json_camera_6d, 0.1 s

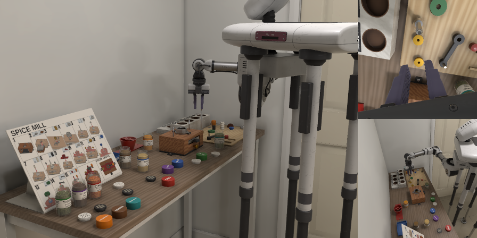R 105 -66 2238, 0 97 23, 100 2 -10, 24. Base. Camera 620, 0 -97 -23
{"arm": {"position": [0.105, -0.066, 2.238], "rotation": [0.098, -0.226, 0.969, 0.995, 0.025, -0.095], "gripper": 0.024}, "base": [0.000, 0.000, 0.000]}

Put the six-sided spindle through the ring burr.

{"arm": {"position": [0.120, -0.078, 2.274], "rotation": [0.011, -0.227, 0.974, 1.000, 0.005, -0.010], "gripper": 0.024}, "base": [0.000, 0.000, 0.000]}
